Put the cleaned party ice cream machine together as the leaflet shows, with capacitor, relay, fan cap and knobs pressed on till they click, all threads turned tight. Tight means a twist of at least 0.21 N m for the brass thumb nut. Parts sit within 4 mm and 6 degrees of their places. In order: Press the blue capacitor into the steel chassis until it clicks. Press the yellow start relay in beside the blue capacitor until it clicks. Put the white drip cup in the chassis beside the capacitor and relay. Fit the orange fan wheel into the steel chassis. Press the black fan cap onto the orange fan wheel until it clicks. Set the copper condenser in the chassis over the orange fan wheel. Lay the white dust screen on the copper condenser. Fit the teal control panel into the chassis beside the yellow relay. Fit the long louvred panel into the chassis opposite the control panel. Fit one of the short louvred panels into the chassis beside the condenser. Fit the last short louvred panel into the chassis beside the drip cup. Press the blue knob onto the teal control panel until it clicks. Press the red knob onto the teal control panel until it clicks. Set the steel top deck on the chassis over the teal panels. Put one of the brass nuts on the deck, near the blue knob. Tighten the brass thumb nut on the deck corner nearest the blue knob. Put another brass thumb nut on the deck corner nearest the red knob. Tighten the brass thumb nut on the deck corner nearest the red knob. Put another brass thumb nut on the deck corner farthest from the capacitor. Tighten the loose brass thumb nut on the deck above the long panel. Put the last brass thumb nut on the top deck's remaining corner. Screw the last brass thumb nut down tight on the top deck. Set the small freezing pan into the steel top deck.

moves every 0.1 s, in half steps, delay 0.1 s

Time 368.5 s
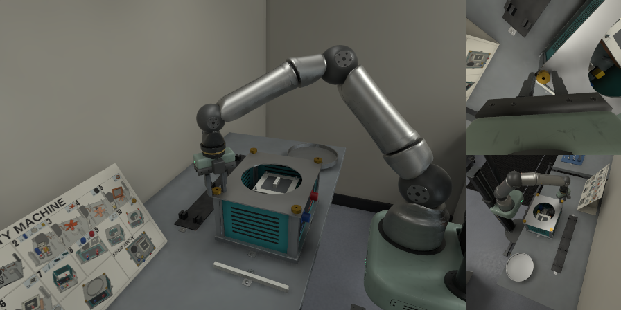C526 R482626437499600500582500557034e567541454

R500500500500388500500e497526538
R500500500500388500500
R498500501500388500500
R499500498502388499500e495530534
R500502500502390499500
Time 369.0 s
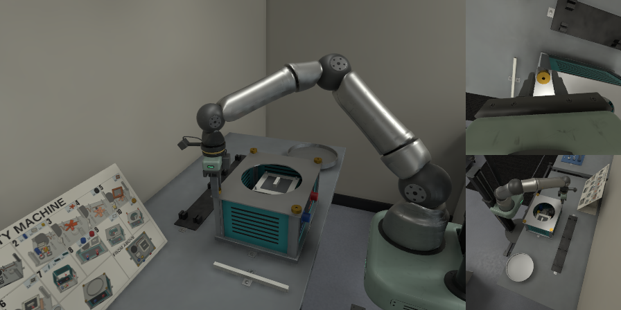C526 R482626436499600500488500599034e567548463

R501502502500390500500e495534534
R502500499500388500500
R500500500500388500500
R499500498500388500500e492536527
R500502500500388500500
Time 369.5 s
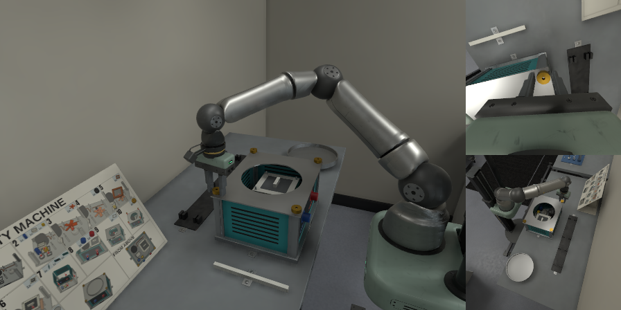C526 R482626436500600500407500537034e565557472

R499502503500388500500e492536524
R500500500500388500500
R500500500500388500500e490536519
R500500500500388500500
R500500500500388500500e492534515
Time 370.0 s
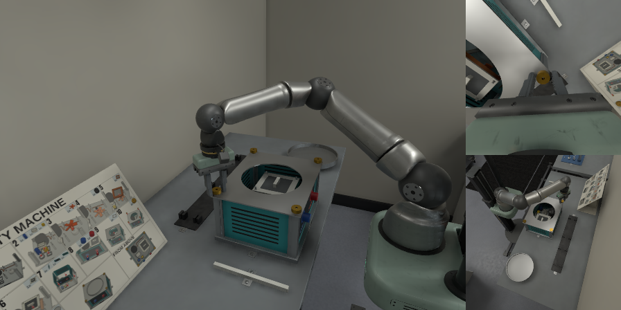C526 R482626437500600499424500435034e563567477

R500500500500396500500
R500502500500436500500
hold
hold
R500500500500500500500
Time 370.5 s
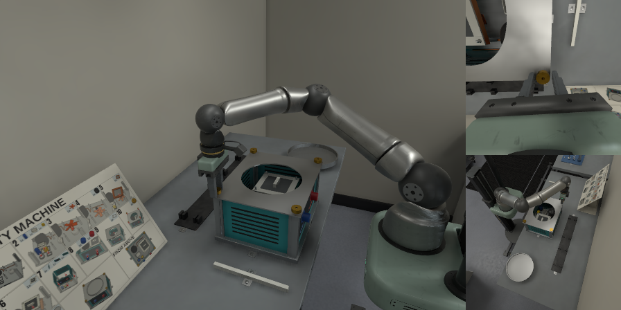C526 R482626437501600500465500406034e562571479

hold
R500500500500508500466
R500500500500548500500e503490496
R500500500500592500500
R499498498500610500500e509470486
R499498498500612500500
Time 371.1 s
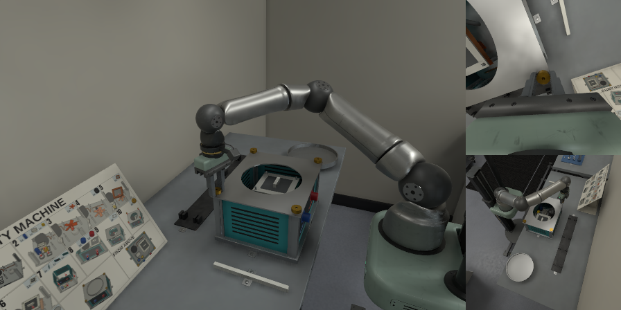C526 R482626437500600499426500433027e563568478

R499498498500612500500e507466483
R499498498502612499500
R499500498500610500500e506466477
R499500498500612500500
R499498498500612500500e505468475
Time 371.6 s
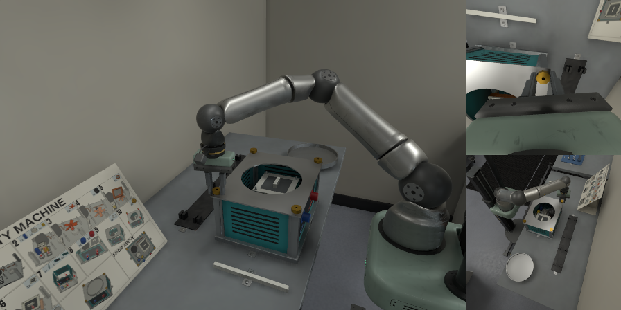C526 R482626437500600499410500544027e565556471

R499498498500612500500
R497498499500612500500
R497500499500612500500e502470470
R497500499500610500500
R497500499500612500500e501474468
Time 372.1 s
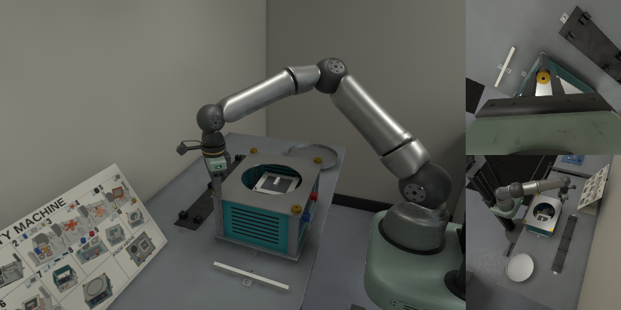C526 R482626437500600500496500600027e567547463

R497500499500612500500
R497500499500612500500
R497500499500612500500e500478466
R497500499500612500500
R497500499500612500500e498480467
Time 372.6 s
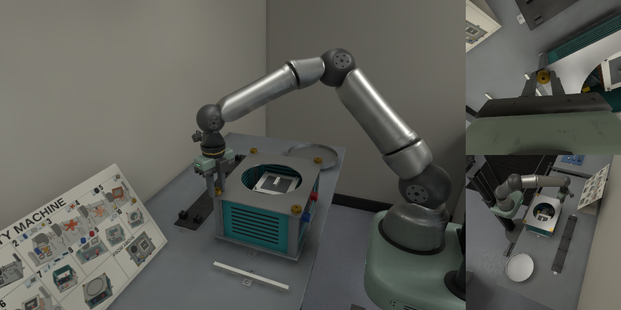C526 R482626437500600500586500550027e567541453

R498500501502612499500
R498500501502612499500e498484467
R498500501500612500500
R500500500500612500500
R500498500502604499500e497490472
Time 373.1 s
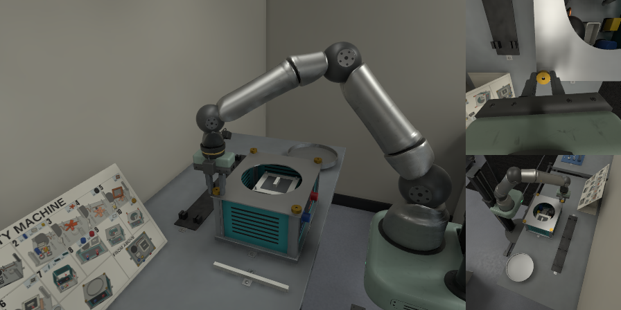C526 R482626437500600500585500447027e567536444

R500498500502564499500
hold
hold
hold
R500498500500500500500
R500498500500492500510
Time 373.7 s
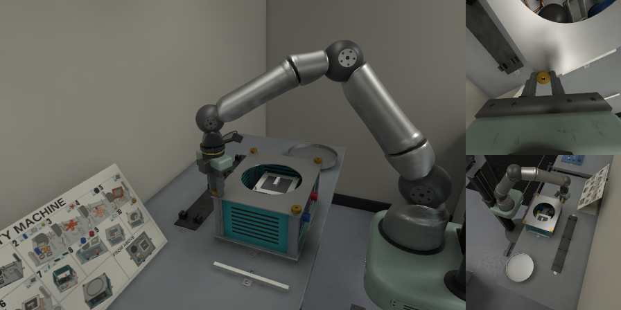C526 R482626437500600500567500425027e566536442

R500498500500452500507
R500498500500410500500
R500502500500390500500e502514533
R500502500500388500500
R500500500500388500500
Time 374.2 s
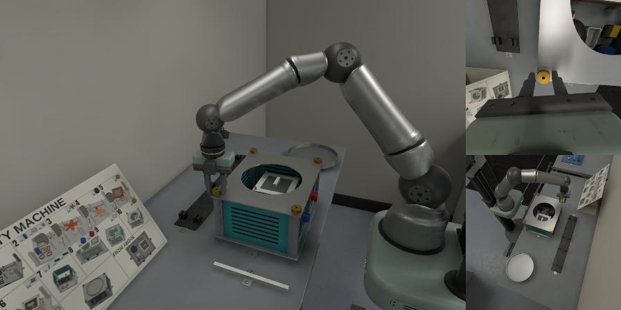C526 R482626437500600501599500485034e567537447

R500500500500388500500e501518536
R500502500500388500500
R501500502500390500500e499524537
R502500499500388500500
R500500500499388498500
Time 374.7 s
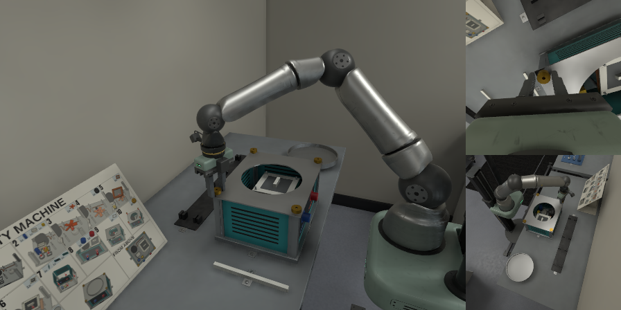C526 R482626437499600500551500586034e567544458

R499500498500388500500e496528536
R500500500500388500500
R501500502500390500500e495532534
R499502498500390500500
R500502500500388500500e494534531
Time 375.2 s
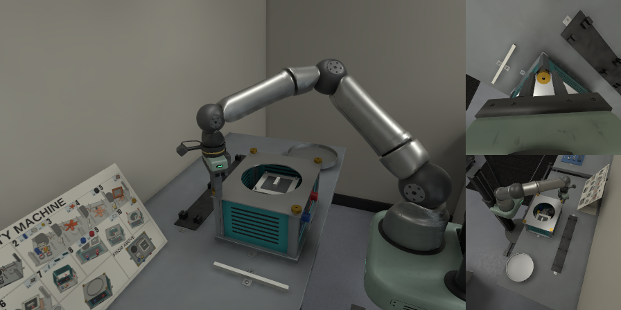C526 R482626437500600499448500586034e566552467

R500500500500388500500
R500500500500388500500e493534526
R500500500500388500500
R500500500500388500500e492536523
R500500500501388502500
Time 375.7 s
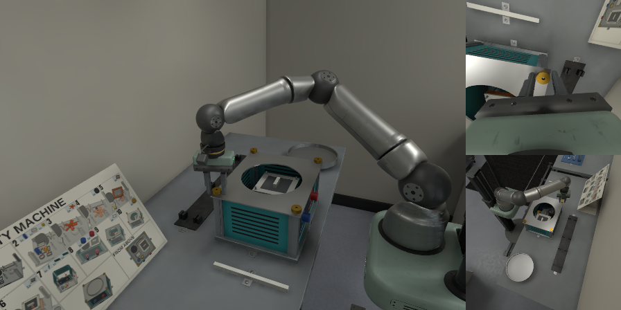C526 R482626436500600499400500494034e564561475

R501500502501390502500e492534520
R500500500500388500500
R498502501500388500500e490534515
R500502500500396500500
R502500499500436500500
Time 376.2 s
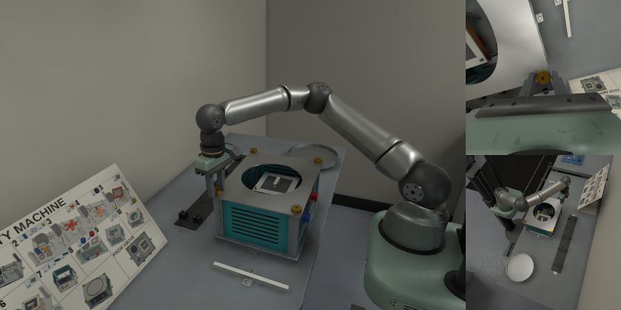C526 R482626437500600500456500410034e562570479

R500500500
R500500500500498500500
hold
R500500500500508500466
R500500500500548500500e503490496
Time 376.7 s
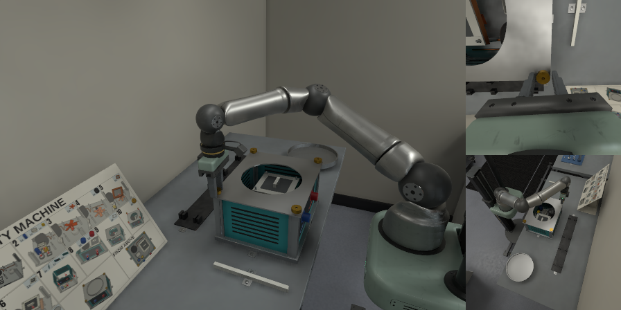C526 R482626437500600500464500407034e562571479

R500500500500590500500
R500500500500610500500e506470486
R500500500500612500500
R500500500500612500500e507468483
R500500500500612500500
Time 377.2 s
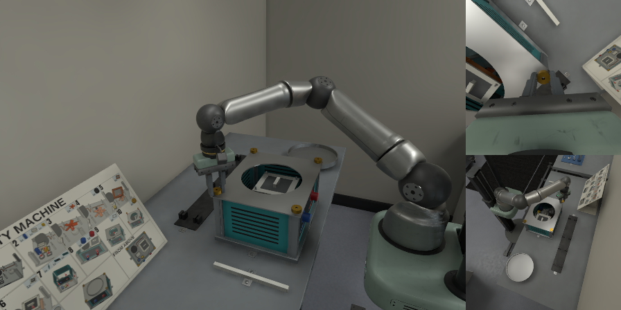C526 R482626437500600499402500481025e564563476

R499500498500612500500e506466477
R499500498500612500500
R499500498500612500500e505468475
R500500500500612500500
R500500500500612500500
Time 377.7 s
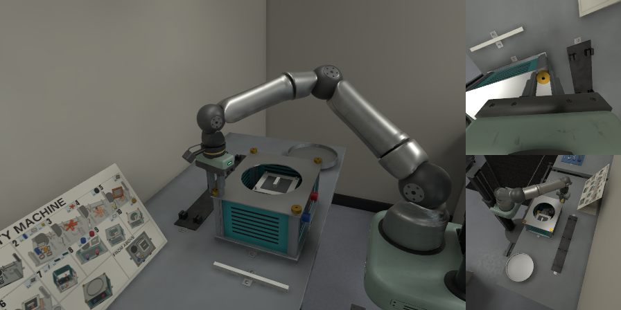C526 R482626437499600500437500578025e566553469

R499500498500612500500e502470470
R499500498500612500500
R500500500499610498500
R500500500500610500500e501476468
R500500500500612500500
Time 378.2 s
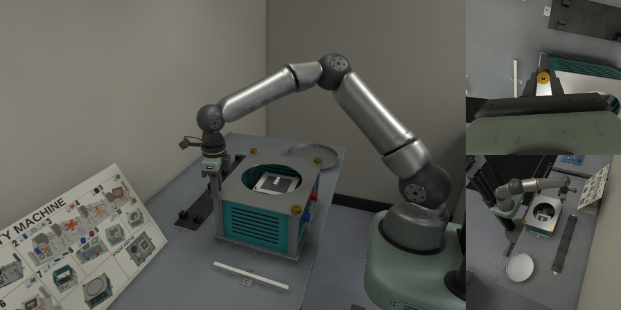C526 R482626437500600500538500592025e567545460

R500500500500612500500
R500500500500612500500e498478467
R500500500500612500500
R500500500500612500500
R500500500500612500500e498486470
